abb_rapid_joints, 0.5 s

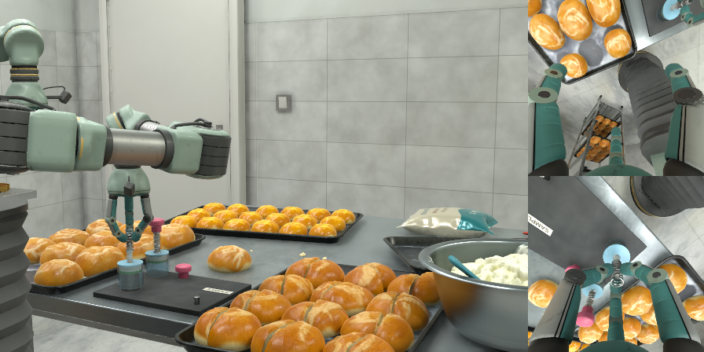R joints 81 32 -79 103 -137 121 114, 491 -136 136, 0 0 -100, -8 100 0, 13, tips 0 -12 146, 13 8 146, -14 8 146. L joints 113 27 -89 103 -107 118 -52, 444 91 320, 0 0 -100, 0 -100 0, 142, tips 0 82 147, 71 -41 147, -71 -41 147. Torso joints 379. Camera -732 -966 456, 91 38 -13, 39 -92 -1
T_ROB_R: MoveAbsJ [81.3,31.9,-78.9,102.8,-137.2,120.7,113.6], vmax, fine, tool0;
T_ROB_R: g_MoveTo 13.0;
T_ROB_R: Set_thumb [0.0,-12.3,146.3];
T_ROB_R: Set_index [12.6,8.0,145.9];
T_ROB_R: Set_middle [-14.2,7.8,146.0];
T_ROB_L: MoveAbsJ [113.2,26.7,-89.1,103.0,-107.4,118.5,-52.3], vmax, fine, tool0;
T_ROB_L: g_MoveTo 142.1;
T_ROB_L: Set_thumb [0.0,82.0,146.6];
T_ROB_L: Set_index [71.1,-41.0,146.5];
T_ROB_L: Set_middle [-71.1,-41.0,146.5];
Set_torso [378.7];

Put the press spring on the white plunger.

T_ROB_R: MoveAbsJ [78.3,31.9,-79.4,102.6,-138.8,118.2,114.5], vmax, fine, tool0;
T_ROB_R: g_MoveTo 0.3;
T_ROB_R: Set_thumb [0.0,-4.5,142.4];
T_ROB_R: Set_index [2.8,2.2,140.3];
T_ROB_R: Set_middle [-4.6,2.5,141.0];
